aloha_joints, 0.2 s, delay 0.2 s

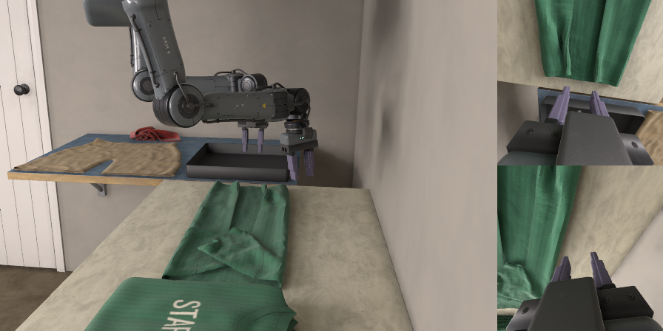R joints 9 2 -28 85 -7 -87 -70, 463 -80 137, 13 -5 -99, 96 27 11, 40. L joints -7 -8 7 102 -54 -98 -61, 365 187 150, -1 0 -100, -95 30 1, 40. Torso joints 653. Base. Camera 106 -1392 546, 15 95 -27, 99 -15 0
[-0.121, -0.131, 0.122, 1.783, -0.946, -1.710, -1.071, 0.42, 0.158, 0.040, -0.495, 1.481, -0.128, -1.513, -1.220, 0.42, 0.653, 0.000, 0.000, 0.000]

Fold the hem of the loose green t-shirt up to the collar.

[-0.121, -0.132, 0.123, 1.783, -0.946, -1.710, -1.072, 0.42, 0.145, -0.052, -0.403, 1.412, -0.125, -1.560, -1.367, 0.42, 0.653, 0.000, 0.000, 0.000]
